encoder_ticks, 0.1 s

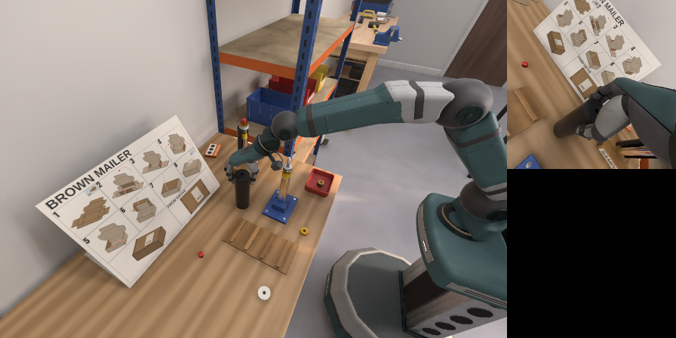R joints -11 36 78 30 0, 728 142 910, 0 0 -100, 98 18 0, 41, tips 15 18 124, 24 74 126, 6 74 125. Torso joints 486. Base. Camera 526 598 1440, 24 -68 -70, -93 -36 3
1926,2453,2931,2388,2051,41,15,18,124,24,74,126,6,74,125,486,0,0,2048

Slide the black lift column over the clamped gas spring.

1926,2436,2914,2420,2050,26,20,65,105,21,48,118,5,50,116,486,0,0,2048
